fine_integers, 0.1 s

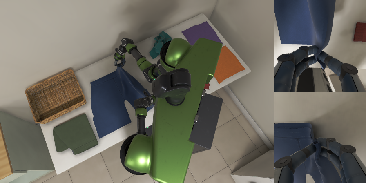R 522 -424 104, -1 16 -99, -63 -77 -12, 0, tips 0 -14 143, 12 2 146, -12 3 145. L 158 -199 137, -2 -21 -98, -59 -79 18, 0, tips 0 3 144, 12 -12 146, -12 -11 146. Base. Camera 51 256 1560, 16 -32 -93, -93 -37 -3
52171,-42403,10362,-28242,10003,901,0,0,-1396,14342,1151,223,14569,-1152,279,14540,15845,-19941,13704,27907,-9075,604,0,0,288,14429,1151,-1213,14590,-1152,-1122,14593,0,0,0

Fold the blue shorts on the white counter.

53676,-40722,11654,-28026,9901,936,0,0,1351,12783,1152,-1987,13262,-1152,-1912,13207,18529,-16897,16567,27358,-8996,442,0,0,-2595,12370,1152,1189,13372,-1151,1278,13373,-14,-1,-1
